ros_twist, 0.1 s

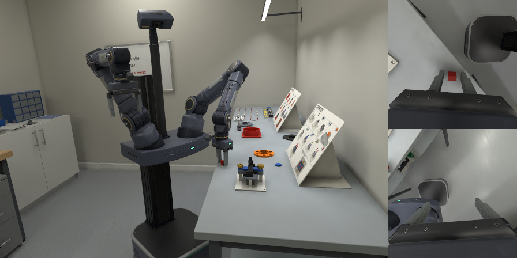R 269 -343 328, 0 0 -100, 0 -100 0, 110. L 405 70 18, 0 0 -100, -99 11 0, 41. Base. Camera 1302 -805 511, -76 60 -25, 63 78 -6

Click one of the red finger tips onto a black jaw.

right_twist: {linear: {x: 0.000, y: 0.000, z: 0.000}, angular: {x: 0.00, y: 0.00, z: 0.00}}
right_gripper: {position: 0.110}
left_twist: {linear: {x: 0.000, y: 0.000, z: 0.000}, angular: {x: 0.00, y: 0.00, z: 0.00}}
left_gripper: {position: 0.001}
cmd_vel: {linear: {x: 0.000, y: 0.000}, angular: {z: 0.00}}
